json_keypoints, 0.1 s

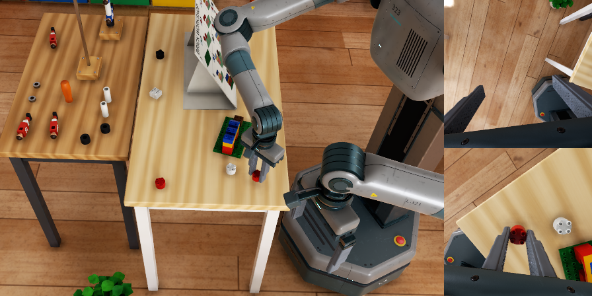R 511 -29 47, 0 0 -100, 36 -93 0, 30. L 635 370 403, 0 0 -100, 0 -100 0, 128. Base. Camera 1077 725 1365, -31 -53 -79, -89 44 5
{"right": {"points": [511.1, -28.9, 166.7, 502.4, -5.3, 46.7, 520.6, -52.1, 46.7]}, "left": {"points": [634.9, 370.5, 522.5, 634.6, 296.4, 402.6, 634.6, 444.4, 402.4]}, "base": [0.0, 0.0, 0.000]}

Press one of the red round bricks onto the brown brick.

{"right": {"points": [506.1, -48.6, 218.7, 502.3, -39.4, 98.7, 510.3, -57.8, 98.7]}, "left": {"points": [634.8, 370.4, 522.7, 634.5, 296.4, 402.7, 634.5, 444.4, 402.6]}}
